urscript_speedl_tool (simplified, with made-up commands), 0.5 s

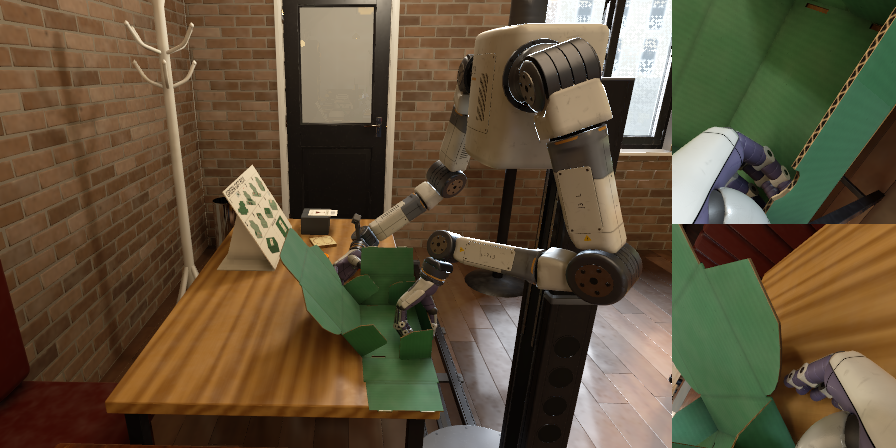R 47 551 1108, 28 14 -95, -93 26 -24, 96, tips 17 -12 123, 21 104 125, 4 106 125, -13 107 121, -28 101 104. L 201 591 908, 21 93 -31, 94 -28 -21, 30, tips 15 -22 124, 21 -63 124, 4 -72 125, -13 -65 122, -28 -67 109. Base. Camera 1413, 0 33 95, 100 0 0

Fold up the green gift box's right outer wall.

right: speedl(in_tool([-0.007, -0.035, 0.018, 0.01, -0.03, -0.07]), a=5)
right: rq_move(45)
right: set_thumb([-0.002, 0.029, 0.007])
right: set_index([0.000, -0.024, 0.004])
right: set_middle([0.000, -0.014, 0.000])
right: set_ring([0.000, -0.015, 0.000])
right: set_little([0.000, -0.008, 0.005])
left: speedl(in_tool([0.000, 0.000, 0.000, 0.00, 0.00, 0.00]), a=5)
left: rq_move(170)
left: set_thumb([0.000, 0.000, 0.000])
left: set_index([0.000, 0.000, 0.000])
left: set_middle([0.000, 0.000, 0.000])
left: set_ring([0.000, 0.000, 0.000])
left: set_little([0.000, 0.000, 0.000])
set_base([0.000, 0.000, 0.000])
